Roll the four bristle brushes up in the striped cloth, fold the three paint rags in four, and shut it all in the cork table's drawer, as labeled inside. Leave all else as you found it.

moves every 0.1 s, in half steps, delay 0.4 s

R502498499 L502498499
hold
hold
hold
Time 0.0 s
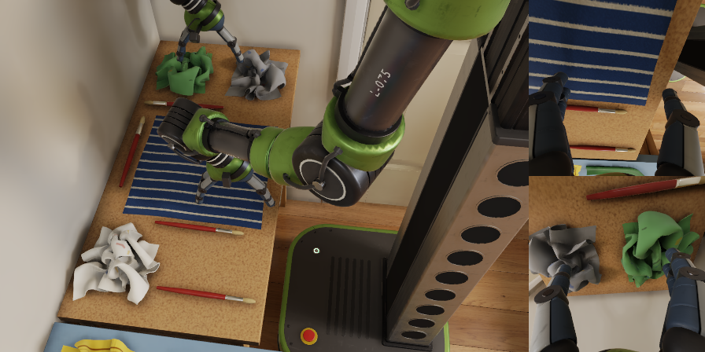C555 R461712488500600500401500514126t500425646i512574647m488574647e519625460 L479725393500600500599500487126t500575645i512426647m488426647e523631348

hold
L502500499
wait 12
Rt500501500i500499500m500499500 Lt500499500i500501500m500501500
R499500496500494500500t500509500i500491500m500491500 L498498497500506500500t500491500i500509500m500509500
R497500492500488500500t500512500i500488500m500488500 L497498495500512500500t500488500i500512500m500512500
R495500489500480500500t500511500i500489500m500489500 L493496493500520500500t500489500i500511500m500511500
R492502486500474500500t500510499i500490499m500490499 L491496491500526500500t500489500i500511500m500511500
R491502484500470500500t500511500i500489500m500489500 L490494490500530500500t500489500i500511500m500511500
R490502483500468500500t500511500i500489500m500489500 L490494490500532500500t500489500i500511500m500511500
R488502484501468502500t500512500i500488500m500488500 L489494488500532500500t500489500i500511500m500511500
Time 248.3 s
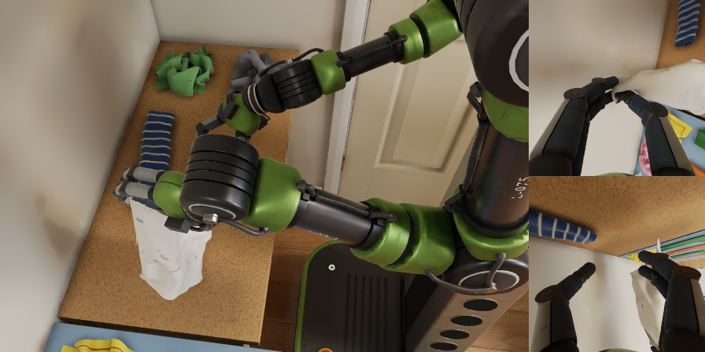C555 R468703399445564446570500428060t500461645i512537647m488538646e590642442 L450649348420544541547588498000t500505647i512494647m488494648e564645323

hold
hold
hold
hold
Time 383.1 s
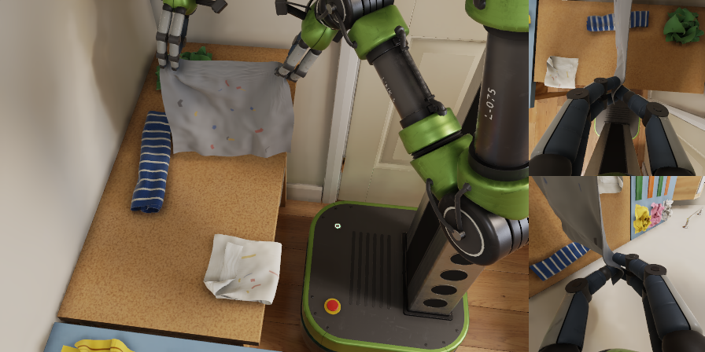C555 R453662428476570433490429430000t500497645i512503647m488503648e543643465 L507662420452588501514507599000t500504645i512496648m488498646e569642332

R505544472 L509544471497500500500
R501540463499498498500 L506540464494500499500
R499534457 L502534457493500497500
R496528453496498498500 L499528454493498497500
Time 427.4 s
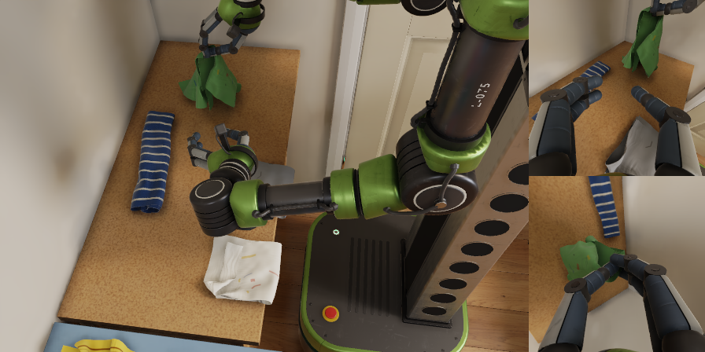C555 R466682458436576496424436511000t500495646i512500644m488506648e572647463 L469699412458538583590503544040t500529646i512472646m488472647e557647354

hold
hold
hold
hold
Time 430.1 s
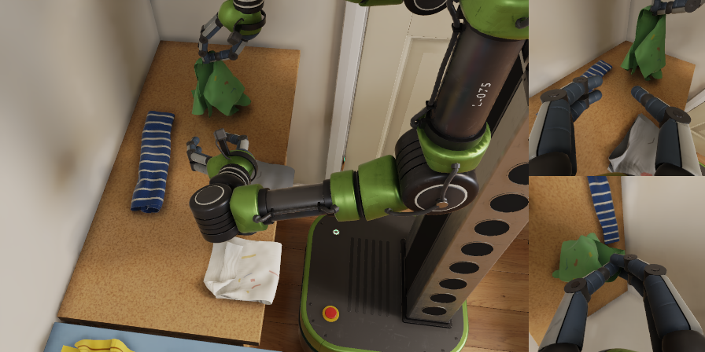C555 R466683453436576495424436511000t500495646i512500644m488506648e573647463 L468700409457537582589504545040t500529646i512472646m488472647e557647354

R489516456 L496504466502496503500
R488510455499500496500 L494504467503496500500
R489506454 L496506466503496500500
R488502452 L496504466503496500500
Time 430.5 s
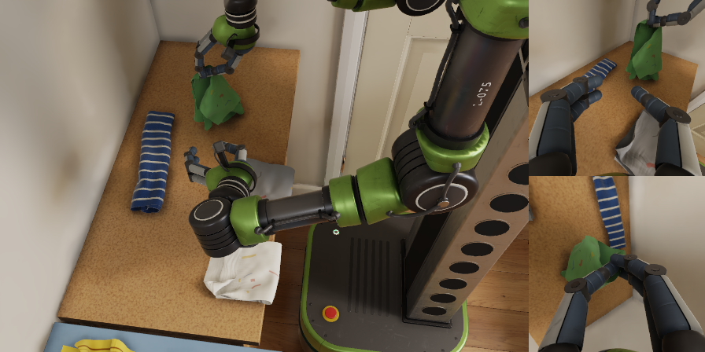C555 R464688448439579495421440511000t500495646i512500644m488506648e569647463 L467701404455535582588503547040t500529646i512472646m488472647e556647354

R488500452 L496504466
R490500451 L496504466501496502500
R491498453 L497504468501496502500
R491498453499500498500 L496506466502496503500
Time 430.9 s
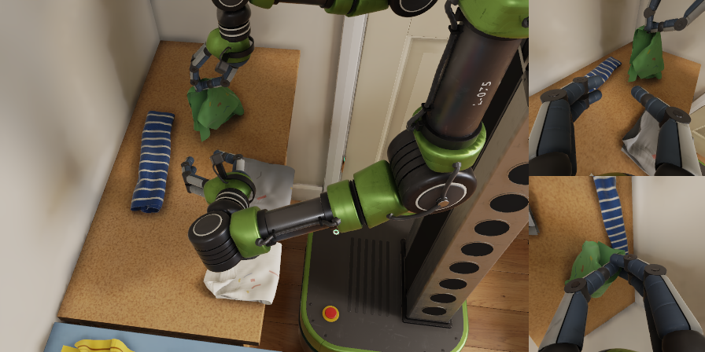C555 R462690441441581495420442511000t500495646i512500644m488506648e565647463 L466701398453534582587503549040t500529646i512472646m488472647e555647354

R490498455 L495504469
R491498460 L496504473503498500500
R492498469 L498502480503498500500
R496500481 L500500486
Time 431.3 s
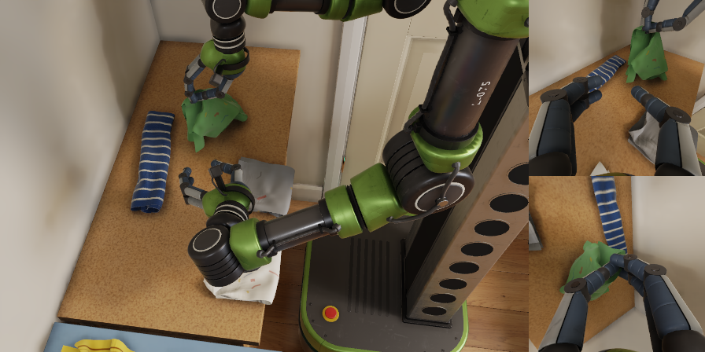C555 R460690433441581495419442511000t500495646i512500644m488506648e561647461 L465702393451533581586503550040t500529646i512472646m488472647e554647354

hold
hold
R503498500
hold
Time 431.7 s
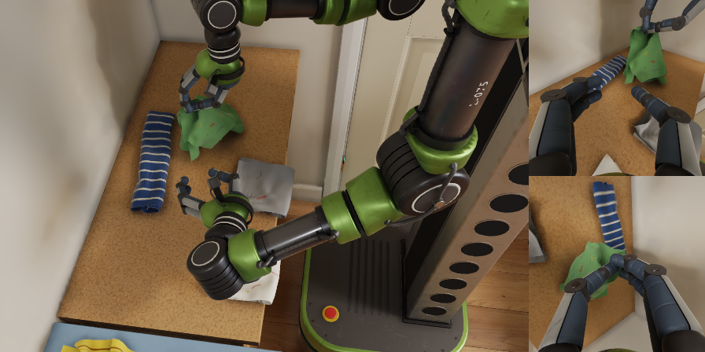C555 R458690427442581495419443512000t500495646i512500644m488506648e558646460 L464703388450531581586503552040t500529646i512472646m488472647e552647354

hold
hold
hold
hold
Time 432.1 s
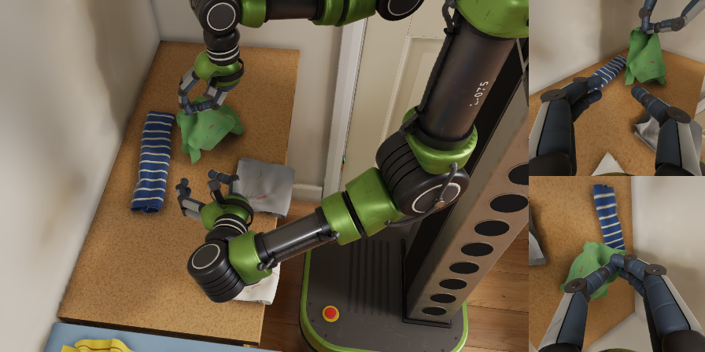C555 R458690426442581494419443512000t500495646i512500644m488506648e557646459 L464703388450531581585503552040t500529646i512472646m488472647e552647353

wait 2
R502496499501494502500 L500502503t500497500i500503500m500503500
R502494499503488500500 L499504506500502500500t500494498m500504499
R500490497506480501500 L496508508500504500500t500498500m500503500
R499486496508474501500 L494510512499506498500t500493498i500505499m500505499
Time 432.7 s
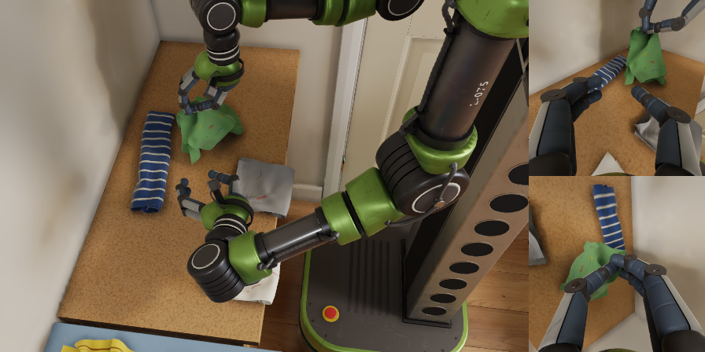C555 R458690426442581494419443512000t500495646i512500644m488506648e557646459 L464703388450531581585503552040t500529646i512472646m488472647e552647353

R498484494510472500500 L492512513500508497500t500501500i500499500m500499500
R498484494510470500500 L493514515500508497500t500501501i500499501m500500501
R498484494510468500500 L493514515502508499500m500499501
R498484494511468502500 L493514515500508500500
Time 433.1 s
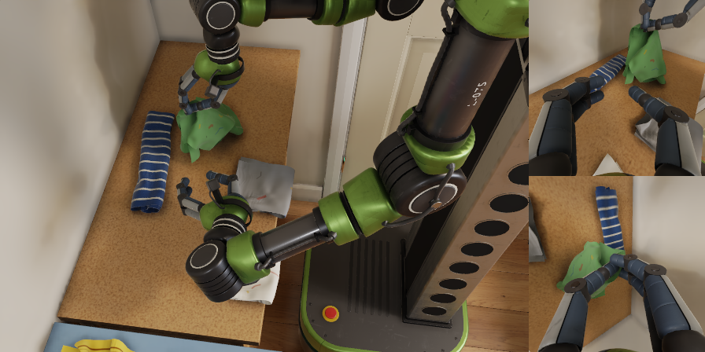C555 R458689425442581492419442505000t500495646i512500644m488506648e557646459 L464704389451531582586503551033t500525645i512475646m488475646e551647353

R498482494511468502500 L493514515500508500500
R498482494511468502500 L493514515500508497500
R498482494510468500500 L492514513500508497500
R497484495510468500500 L492514513
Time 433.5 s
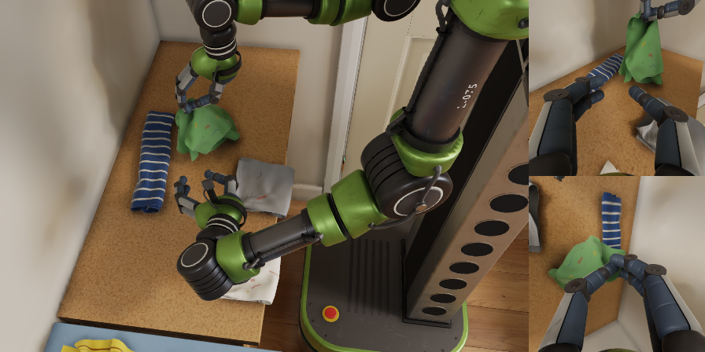C555 R457687424444582487419442488000t500495646i512500644m488506648e555646459 L462706391455531584588502547034t500526645i512474647m488475647e546647352

R498486497510474500500 L494512512500506500500
R499488496507478500500 L497508510
L497504507500504500500
hold
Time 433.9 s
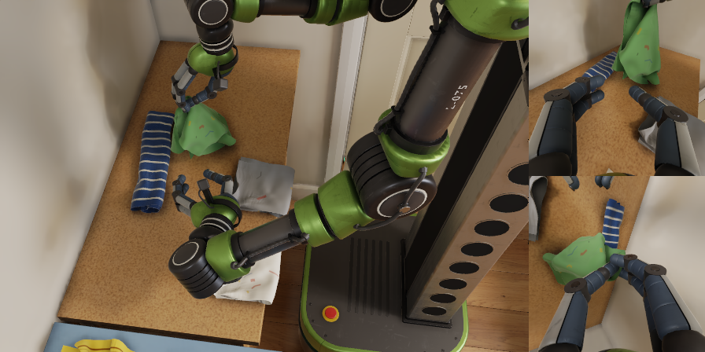C555 R457684423446582481424443470000t500495646i512500644m488506648e553646458 L461709393459531586590501543034t500526646i512474647m488475647e541646351

hold
hold
hold
hold
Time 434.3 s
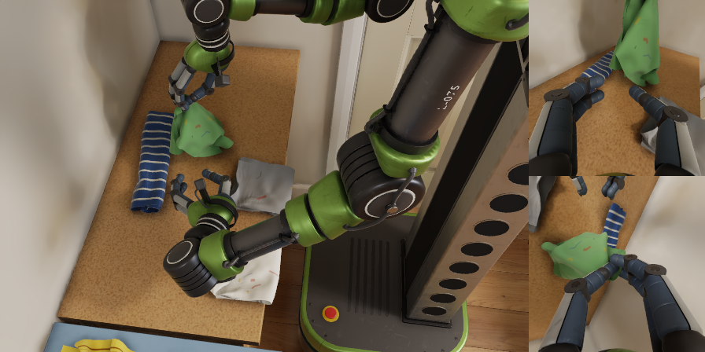C555 R456683422448583478428444459000t500495646i512500644m488506648e551645457 L460710395461531587591500541034t500526646i512474647m488475647e537646351

hold
hold
hold
hold
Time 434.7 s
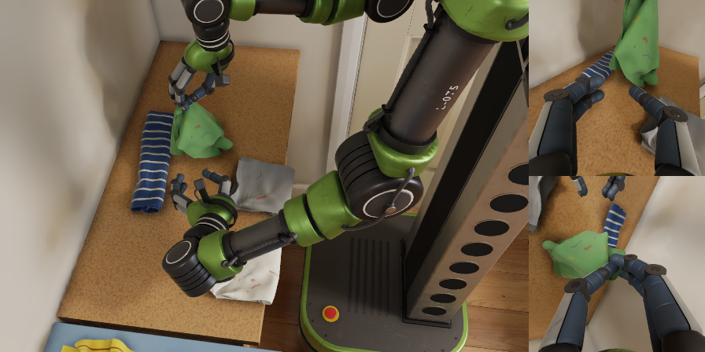C555 R456683422448583478428444459000t500495646i512500644m488506648e551645457 L460711395461531587591500540034t500526646i512474647m488475647e536645351

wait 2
R502492503498502504500
R502482506497506507500
R501470512495512511500
R500460514493516515500
R502454516492520516500
R502452516490520517500
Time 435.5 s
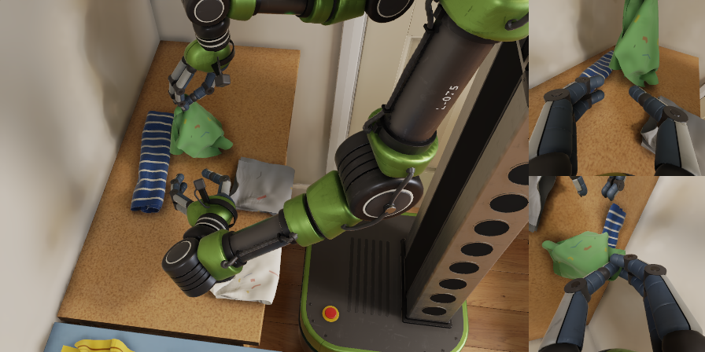C555 R456682422448582478428444459000t500495646i512500644m488506648e551645457 L460711395461531587591500540034t500526646i512474647m488475647e536645351

R502452516490522517500
R500452514491520519500
R502452516493522517500
R502450516493520517500
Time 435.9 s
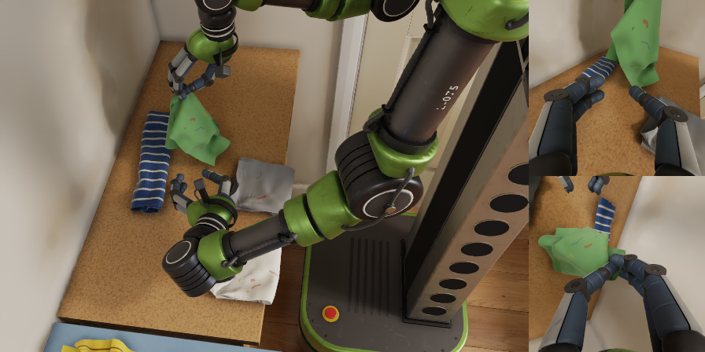C555 R456675425439577481429436469000t500495646i512500644m488506648e555646459 L460711395461531587591500540034t500526646i512474647m488475647e536645351

R500450517492520516500
R500452514490520517500
R500460514492518516500
R501468512494514512500
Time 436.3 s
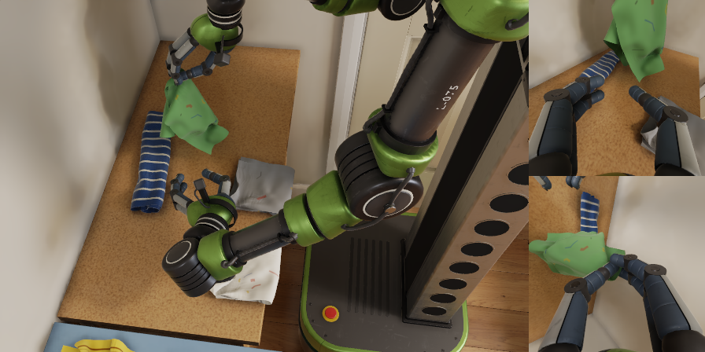C555 R455668427431570484433429480000t500495646i512500644m488506648e558646460 L460711395461531587591500540034t500526646i512474647m488475647e536645351

R502478506
hold
R501496502500502503500
hold
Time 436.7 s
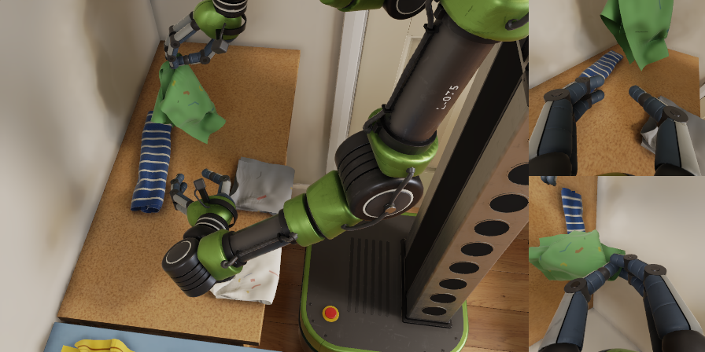C555 R455661430423563489437423490000t500495646i512500644m488506648e561647461 L460711395461531587591500540034t500526646i512474647m488475647e536645351

hold
R503498500500500500500
hold
hold
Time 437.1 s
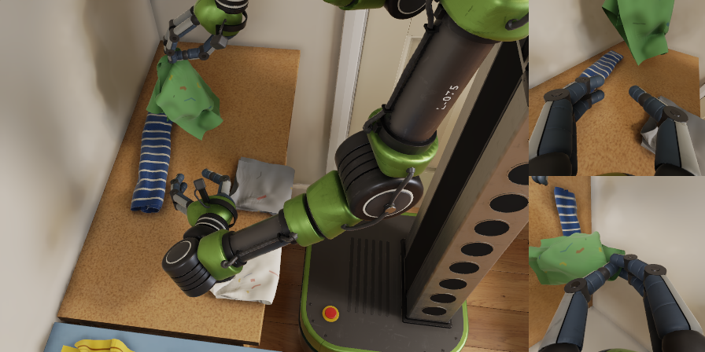C555 R455659430422561490439421493000t500495646i512500644m488506648e562647461 L460711395461531587591500540034t500526646i512474647m488475647e536645351

hold
R503500500
hold
hold
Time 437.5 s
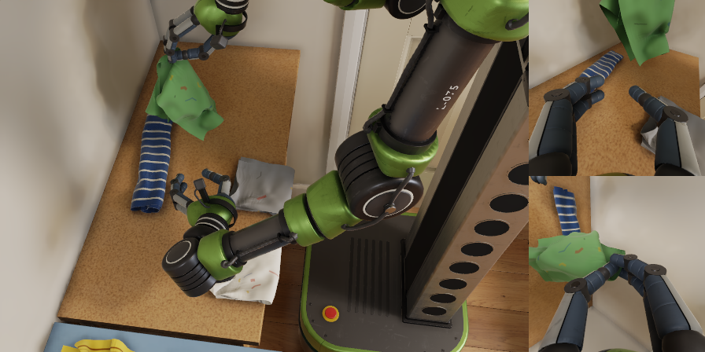C555 R455659430422561490439421493000t500495646i512500644m488506648e562647461 L460711395461531587591500540034t500526646i512474647m488475647e536645351

hold
hold
hold
hold
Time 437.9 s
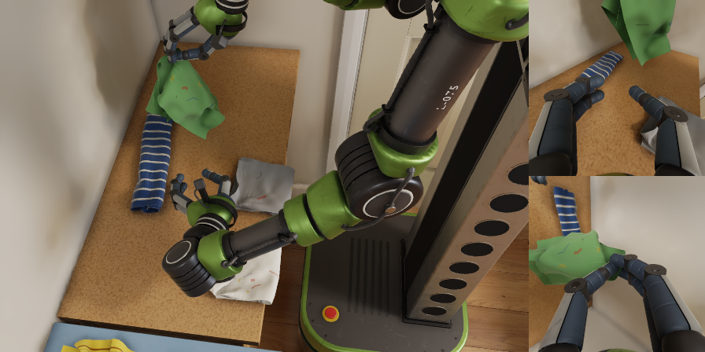C555 R455659430422561490439421493000t500495646i512500644m488506648e562647461 L460711395461531587591500540034t500526646i512474647m488475647e536645351

hold
hold
hold
hold
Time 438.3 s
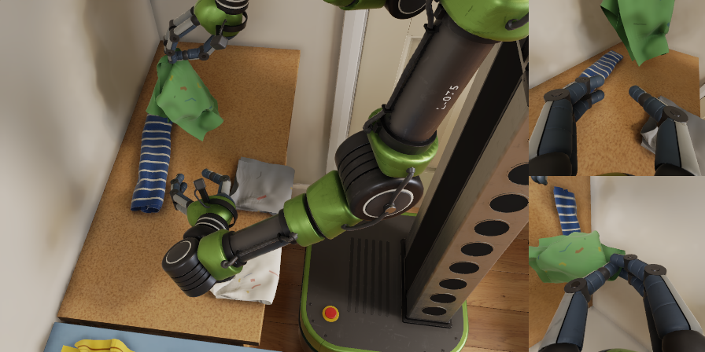C555 R455659430422561490439421493000t500495646i512500644m488506648e562647461 L460711395461531587591500540034t500526646i512474647m488475647e536645351

hold
hold
hold
hold
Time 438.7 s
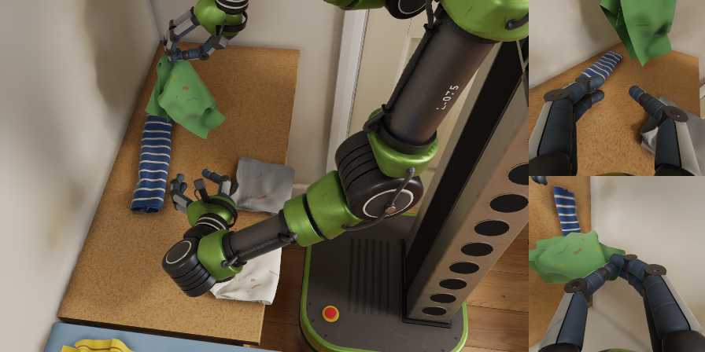C555 R455659430422561490439421493000t500495646i512500644m488506648e562647461 L460711395461531587591500540034t500526646i512474647m488475647e536645351

hold
hold
hold
hold
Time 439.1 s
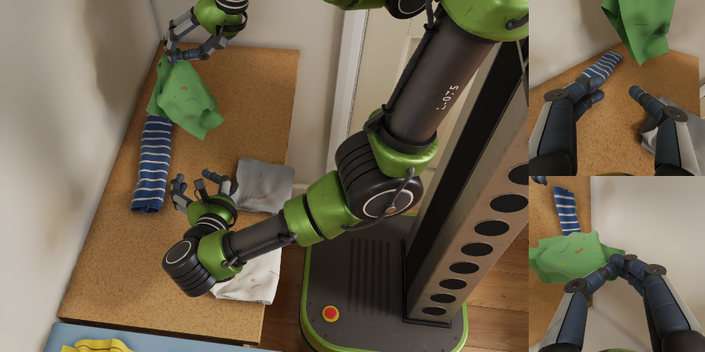C555 R455659430422561490439421493000t500495646i512500644m488506648e562647461 L460711395461531587591500540034t500526646i512474647m488475647e536645351

hold
hold
hold
hold
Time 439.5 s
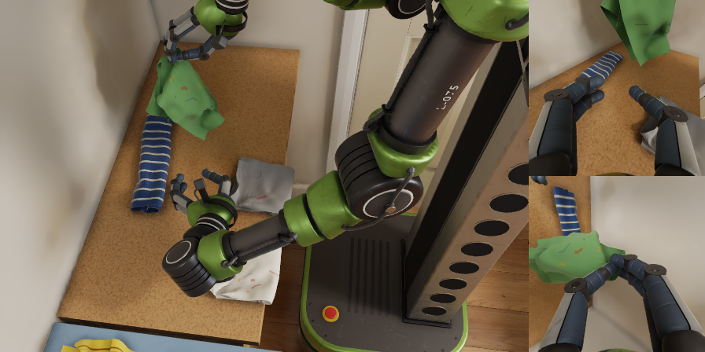C555 R455659430422561490439421493000t500495646i512500644m488506648e562647461 L460711395461531587591500540034t500526646i512474647m488475647e536645351

hold
hold
hold
R503494500500496500500 L505496504503500500500
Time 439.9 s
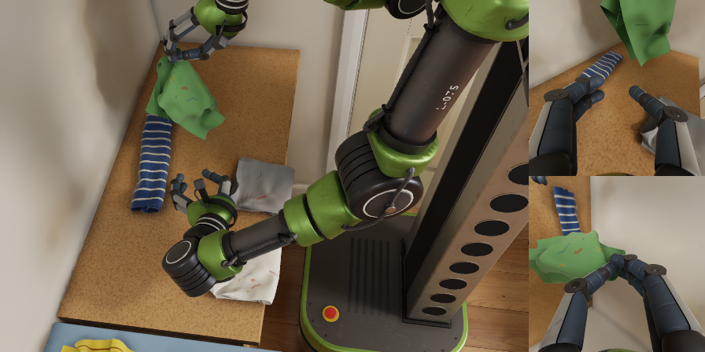C555 R455659430422561490439421493000t500495646i512500644m488506648e562647461 L460711395461531587591500540034t500526646i512474647m488475647e536645351

R502490499500492503500 L507492507506502501500
R502482499498484504500 L511486512510504503500
R502478499499480506500 L512482514513506505500
R502476499499476506500 L513478518515506507500
R500474497499474506500 L513478518515506507500
R502474499497474507500 L514478520515506507500
